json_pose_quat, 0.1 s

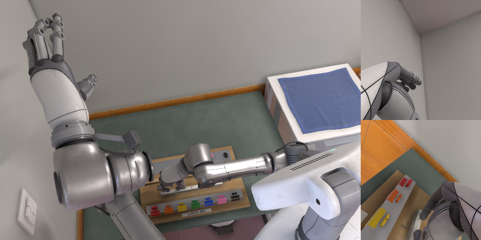R 574 -43 45, 9 -7 -99, 58 82 0, 10, tips 17 33 122, 18 70 124, 7 47 80, -11 44 72. L 503 147 853, 77 -62 -17, -35 -19 -92, 104, tips 9 10 133, 25 -112 135, 6 -113 135, -11 -113 131. Base. Camera -7 313 1235, 52 -39 -76, -66 -75 -8
{"right": {"position": [0.574, -0.043, 0.045], "rotation": [0.052, 0.302, 0.952, -0.019], "gripper": 0.010, "thumb": [0.017, 0.033, 0.122], "index": [0.018, 0.070, 0.124], "middle": [0.007, 0.047, 0.080], "ring": [-0.011, 0.044, 0.072]}, "left": {"position": [0.503, 0.147, 0.853], "rotation": [0.164, -0.452, 0.617, -0.624], "gripper": 0.104, "thumb": [0.009, 0.010, 0.133], "index": [0.025, -0.112, 0.135], "middle": [0.006, -0.113, 0.135], "ring": [-0.011, -0.113, 0.131]}, "base": [0.000, 0.000, 0.000]}

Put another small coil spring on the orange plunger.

{"right": {"position": [0.570, -0.041, 0.038], "rotation": [0.000, 0.307, 0.952, 0.000], "gripper": 0.005, "thumb": [0.018, 0.037, 0.122], "index": [0.019, 0.066, 0.124], "ring": [-0.011, 0.044, 0.071]}, "left": {"position": [0.504, 0.147, 0.852]}}
